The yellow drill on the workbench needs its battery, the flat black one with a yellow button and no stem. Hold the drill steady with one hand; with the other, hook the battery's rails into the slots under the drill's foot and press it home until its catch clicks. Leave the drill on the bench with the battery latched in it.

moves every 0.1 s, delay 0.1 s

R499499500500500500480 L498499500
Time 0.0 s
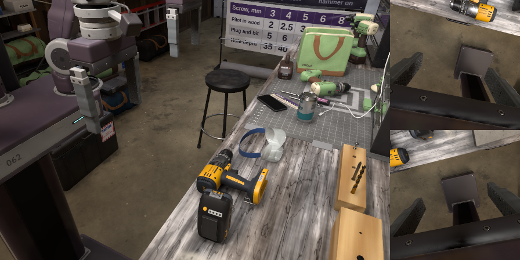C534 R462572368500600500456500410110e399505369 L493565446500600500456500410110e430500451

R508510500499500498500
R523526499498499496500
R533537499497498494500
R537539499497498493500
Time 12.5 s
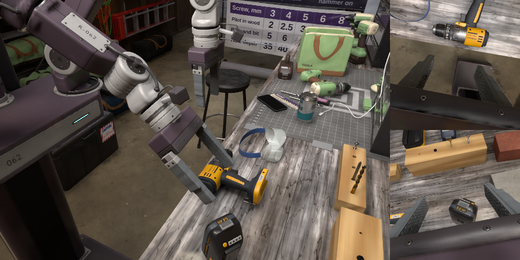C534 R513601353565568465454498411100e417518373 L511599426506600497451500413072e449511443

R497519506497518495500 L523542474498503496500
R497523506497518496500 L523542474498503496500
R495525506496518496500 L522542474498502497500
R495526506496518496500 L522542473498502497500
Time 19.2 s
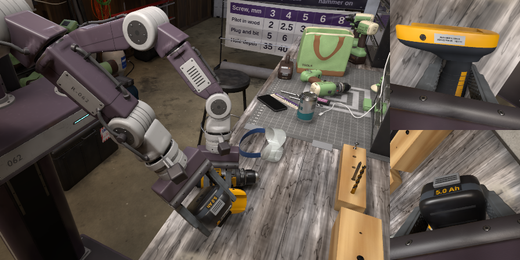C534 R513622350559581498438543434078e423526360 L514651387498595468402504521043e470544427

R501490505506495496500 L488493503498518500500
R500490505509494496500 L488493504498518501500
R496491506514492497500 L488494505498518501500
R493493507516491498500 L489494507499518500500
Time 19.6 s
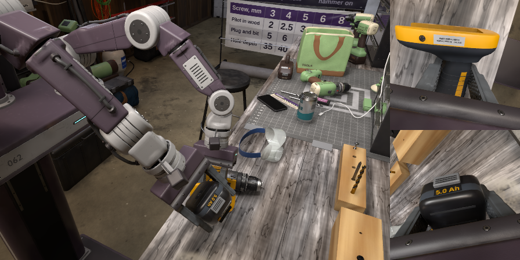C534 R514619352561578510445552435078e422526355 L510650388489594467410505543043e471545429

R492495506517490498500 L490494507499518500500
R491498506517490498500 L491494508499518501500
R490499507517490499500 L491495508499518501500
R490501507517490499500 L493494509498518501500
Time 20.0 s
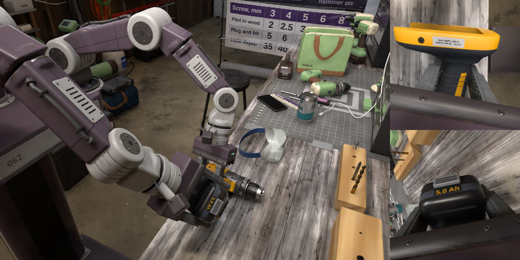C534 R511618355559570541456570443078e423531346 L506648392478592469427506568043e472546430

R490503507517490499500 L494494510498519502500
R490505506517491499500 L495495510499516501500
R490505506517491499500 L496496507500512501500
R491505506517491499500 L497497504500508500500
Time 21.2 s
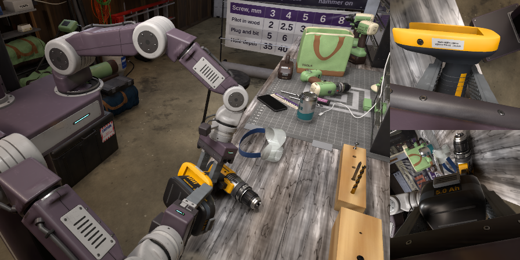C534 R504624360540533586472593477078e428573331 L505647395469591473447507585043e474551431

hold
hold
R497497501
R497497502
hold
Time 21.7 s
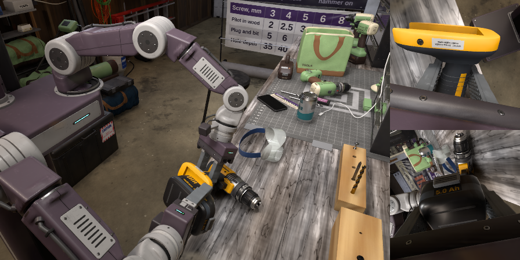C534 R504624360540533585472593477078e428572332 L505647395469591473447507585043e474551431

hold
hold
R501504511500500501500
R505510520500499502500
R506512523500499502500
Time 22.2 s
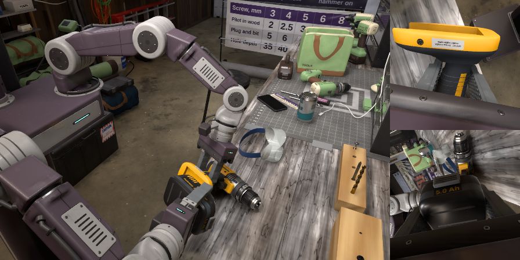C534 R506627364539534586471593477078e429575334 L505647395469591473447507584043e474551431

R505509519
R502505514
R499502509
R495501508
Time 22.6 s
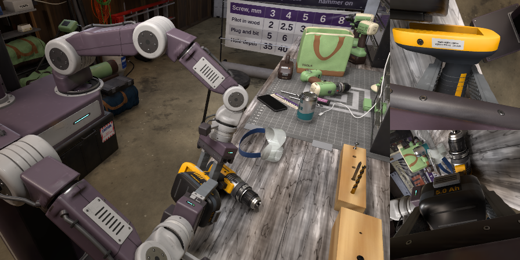C534 R508630371538534586470592476078e430577337 L505647395469591473447507585043e474551431

R492501508500500502500
R492501510495500507500
R492499512491500511500
R491497512494499508500
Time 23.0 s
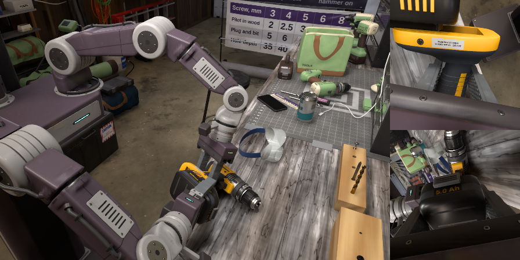C534 R506632375536543583462588470078e432567340 L504647395469591473447506585043e474551431

R491496511498499503500
R491497510500500501500
R490497509
R490497509
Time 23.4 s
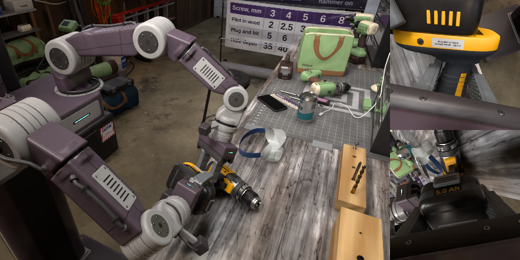C534 R504632379534546582460586468078e432561342 L504647395468591473447507585043e474551431

R490496510
R490497510
R490497509
R492497506
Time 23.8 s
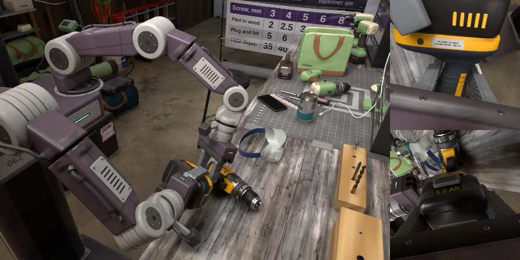C534 R500631383535546581460586468078e432556344 L504647396468591473448507585043e474551431

R494497504
hold
hold
R497497500
R499497498
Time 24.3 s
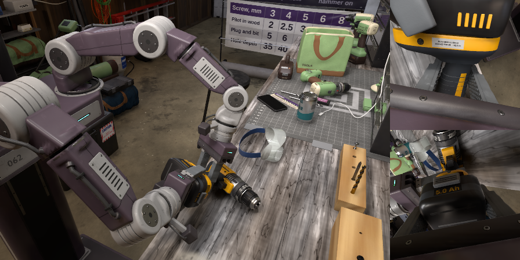C534 R500631383535547581460586468078e432555344 L504647396468591473448507585043e474551431

R500497496
R501498495
hold
R500497496
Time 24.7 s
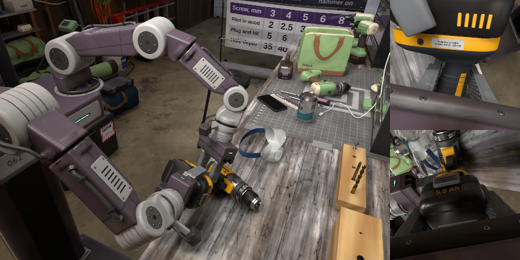C534 R501631382533546582460586468078e433558343 L505647395468591473446506584043e474551431

hold
hold
R497497500
R495499503500501499516
R495498503
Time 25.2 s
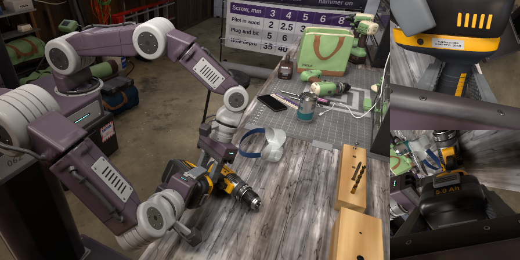C534 R500632382534546582460586468078e432557343 L504647395469591473447507585043e474551431

hold
hold
R497498498
R491490484
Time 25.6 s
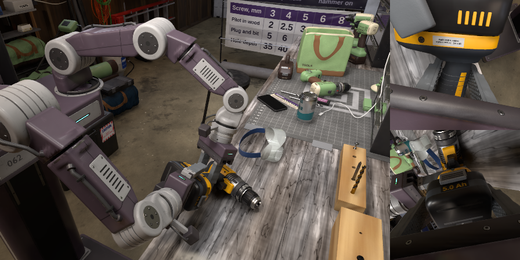C534 R500631382534546582460586469094e432556343 L504648395468591473447506585043e474552431

R483480469
R476473466
R471470472 L498494500500499499500
R468466481 L499496497501492499500
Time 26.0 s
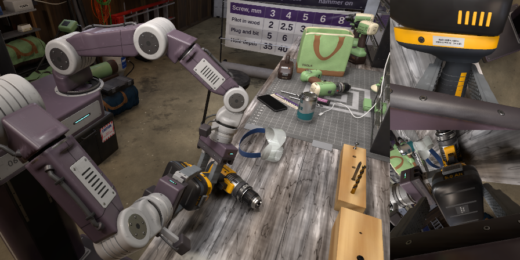C534 R492622370535546582460586469094e426547336 L504648395468591473447506584043e474551431

R467467489 L501497493501485498500
R477478495 L503496492501482498500
L504495492502482497500
R497498501 L504495493502482497500
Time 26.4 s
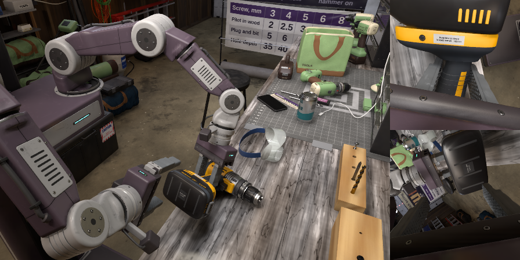C534 R484613367535546582460586469094e421536335 L505649392475592470430505572043e472548430

L506495493502482497500
L507493495502482498500
L507493495502482498500
L507494496502482498500
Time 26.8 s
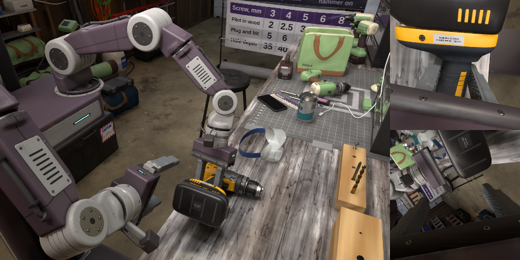C534 R484613367534546582460586468094e421537335 L509650389487594467412504547043e471545429

L507496497502482498500
L508496498502482498500
L510496499503483498500
L510496500503483499500
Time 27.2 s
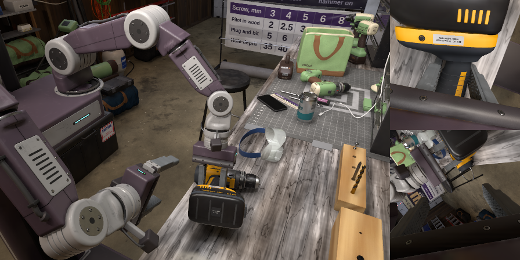C534 R484613367534546582460586468094e421537335 L512651387496595468403504524043e470544427

L510497501502482499500
L510497502502482499500
L511497503503483499500
L511496505503483499500
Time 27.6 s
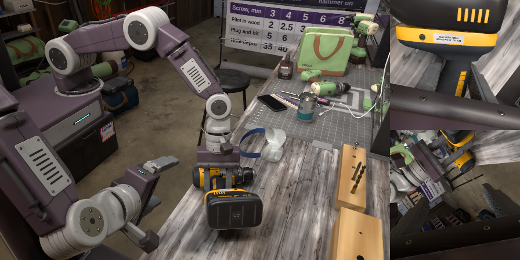C534 R484613367534546582460586468094e421537335 L518653388504596472400503494043e470545426

L511496506503482499500
L510497507503482500500
L510497507503483500500
L510497509503483500500
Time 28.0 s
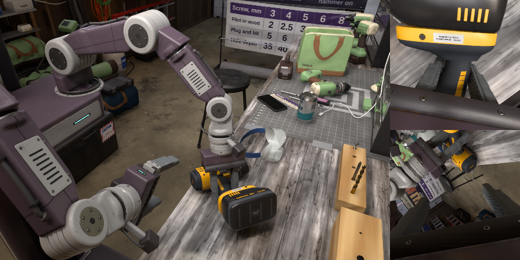C534 R484613367534546582460586468094e421537335 L523654390510597478406502467043e470547425

L510496510502482500500
L510496511502482501500
R497498501500500500500 L509496512502483501500
L509497514503483501500
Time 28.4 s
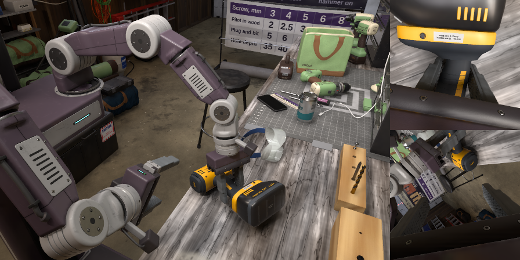C534 R484613367534546582460586468094e421536335 L528655394513598483416501445043e471550426

L507497514503483501500
R498499500 L506496512502486500500
L503500509502490500529
R497499500 L500499505
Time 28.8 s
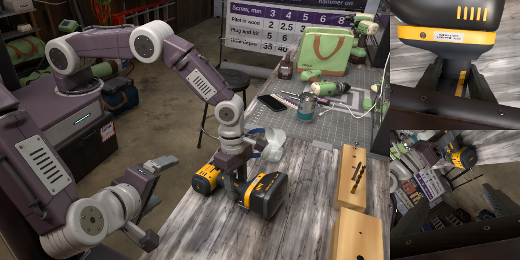C534 R484613367534546582460586468094e421537335 L532657399514598488432501427043e473553426

L497497502501499500500
L497500501
L498498501
L497482502
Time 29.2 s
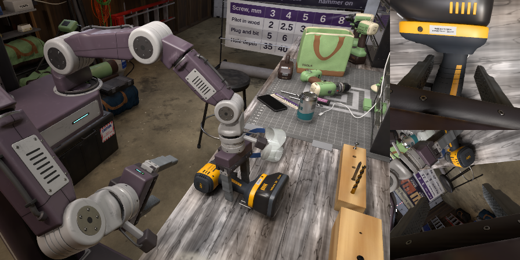C534 R483613367534546582460586468094e421537335 L532656399515598490434502425072e473553427

L494464504
L492453505
L492451505
L493452504
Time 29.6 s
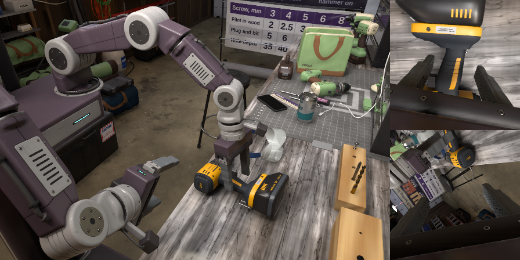C534 R484613367534546582460586468094e421537335 L530641401515598489434502425072e468539429

L495456503
L497473502
L498490502
hold
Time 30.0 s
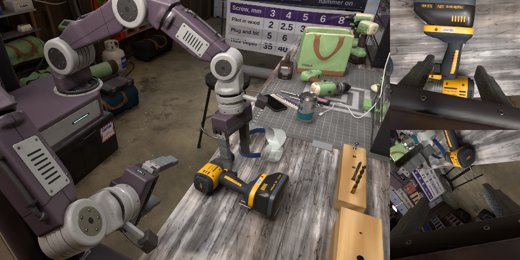C534 R483613367534546582460586468094e421537335 L529627402515598490434502425072e465532430

hold
hold
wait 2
R500499500
L499500501
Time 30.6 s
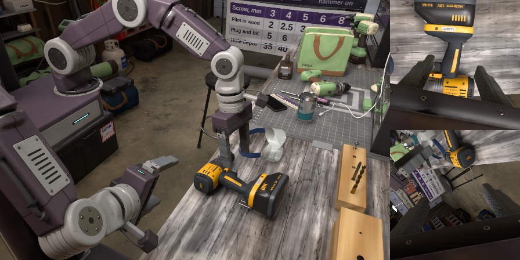C534 R484613367534546582460586468094e421537335 L529627402514598490434502425072e465532430

hold
hold
L499499500
hold
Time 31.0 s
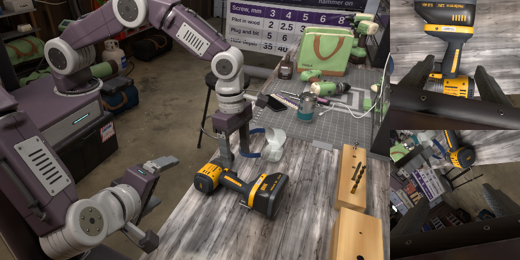C534 R484613367534546582460586468094e421537335 L529627402514598490434502425072e465532430

hold
hold
hold
hold
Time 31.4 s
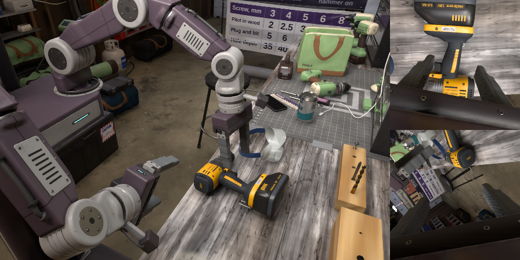C534 R484613367534546582460586468094e421537335 L529627402514598490434502425072e465532430

hold
hold
hold
hold
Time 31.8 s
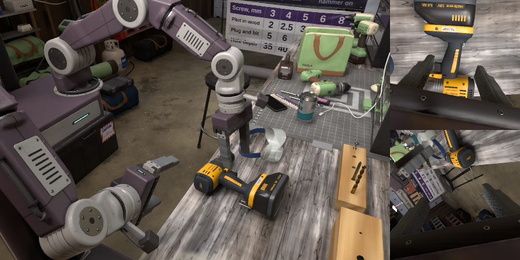C534 R484613367534546582460586468094e421537335 L529627402514598490434502425072e465532430

done
